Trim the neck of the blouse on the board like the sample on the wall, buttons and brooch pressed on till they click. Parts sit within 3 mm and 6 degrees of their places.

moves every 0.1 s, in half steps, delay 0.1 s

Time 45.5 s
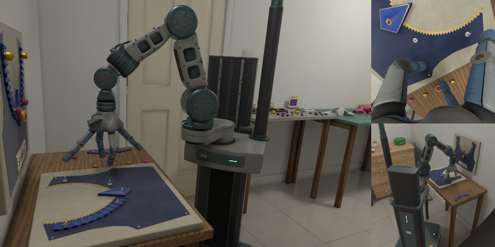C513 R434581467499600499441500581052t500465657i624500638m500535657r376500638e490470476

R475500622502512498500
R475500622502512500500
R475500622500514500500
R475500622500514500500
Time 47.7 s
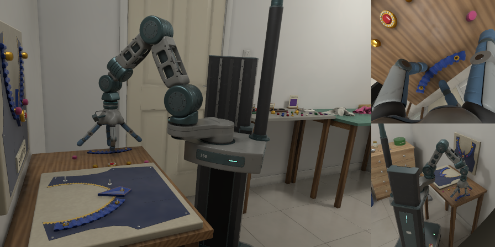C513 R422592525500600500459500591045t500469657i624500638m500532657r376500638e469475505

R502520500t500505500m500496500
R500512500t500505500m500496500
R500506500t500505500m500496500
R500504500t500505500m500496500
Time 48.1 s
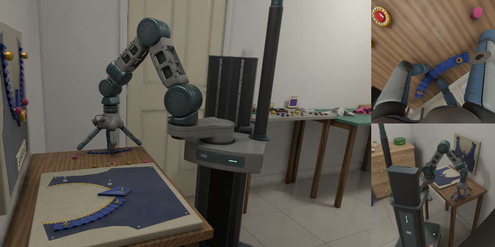C513 R422595525500600500459500591036t500474657i624500638m500529657r376500638e466476506

Rt500505500m500496500
Rt500505500m500496500
R500502500t500505500m500496500
R500504500t500505500m500496500
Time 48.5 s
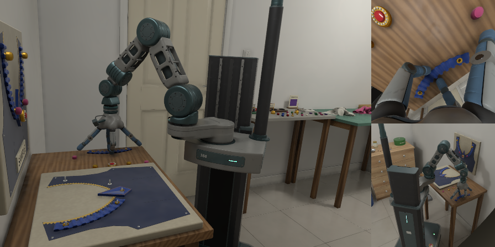C513 R422595525500600500459500591024t500481658i624500638m500524657r376500638e466476507

Rt500505500m500496500
Rt500502499m500496499
Rt500504497i498500502m500492496r502500502
Ri495500504r505500504
Rt500506498i494500505m500491497r506500505
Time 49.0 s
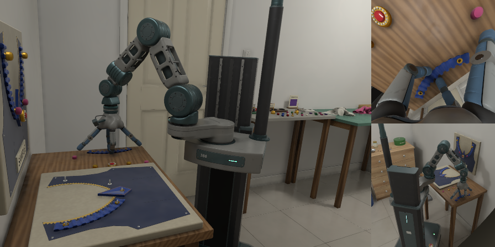C513 R422595525500600500459500591020t500483657i624500639m500522657r376500639e466476507

Ri494500505m500492497r506500505
R500500500i493500505r507500505
R500500500i493500505r507500505
R500498500i493500505r507500505
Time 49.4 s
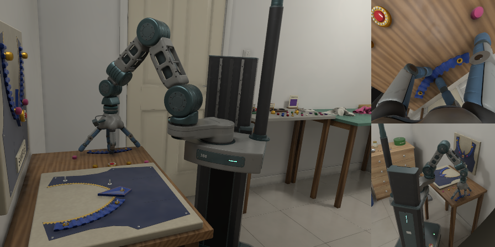C513 R422595525500600500459500591018t500484657i617500644m500521657r383500644e466476506

R500496500i493500505r507500505
R500494500
R500488500i496500502r504500502
R500480500
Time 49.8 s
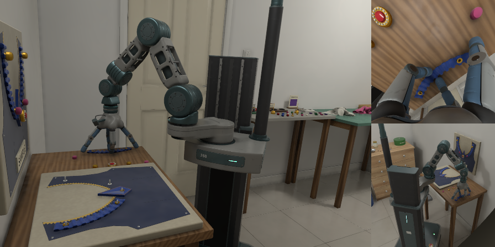C513 R422595525500600500459500591018t500484657i609500650m500521657r392500650e466476506

R501460496500496500500i498500501r502500501
R502438489500490500500
R504432471500474500500
R504446450500452500500
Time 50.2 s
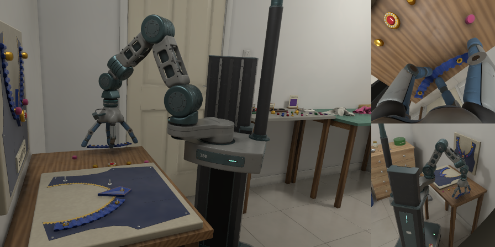C513 R422587524500600500456500590018t500484657i606500651m500521657r394500651e472473504

R506468433500436500500
R507486427500428500500
R507496425500428500500
R507500425500428498500
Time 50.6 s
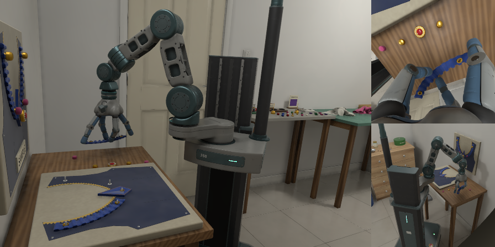C513 R423579512499600500423499564018t500484657i606500652m500521657r394500652e479470496

R507500425500428498500
R509500425500428500500
R509500425500428500500
R509500425498428500500
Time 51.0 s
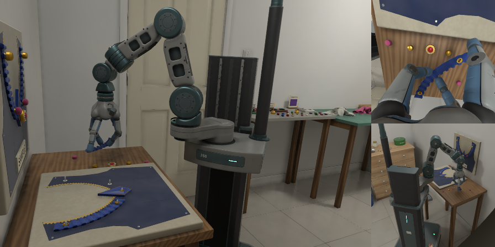C513 R425579496500600500402500517018t500485657i606500652m500521657r394500652e482470491

R507500425498428500500
R507500425500428500500
R507500425500428500500
R507500425500428500500
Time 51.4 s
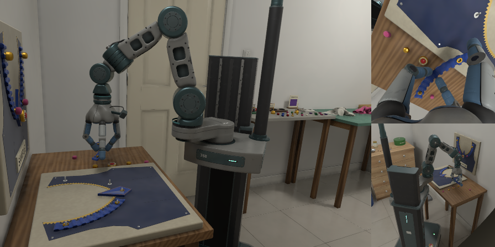C513 R427579481500600500406500466017t500485657i606500652m500521657r394500652e484470486

R509500425500428500500
R509500425500428500500
R507500425498428500500
R507500425498428500500
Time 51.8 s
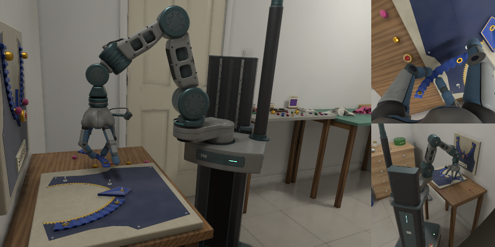C513 R428579465500600500436500423017t500485657i606500652m500521657r394500652e484470481

R509500425500430500500
R509500425500434500500
R506504440500450500500
R504506460498472500500
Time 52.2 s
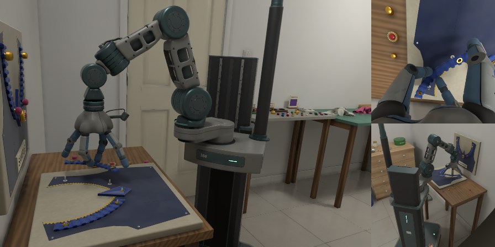C513 R430579449500600500482500402017t500485657i606500652m500521657r394500652e482471475

R502506479498488500500
R502502489
R501502496500498500500
hold
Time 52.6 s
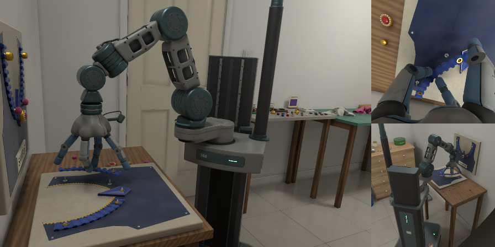C513 R430580443500600500496500400017t500485657i606500652m500521657r394500652e481472472

hold
hold
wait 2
R489510508
R483520516
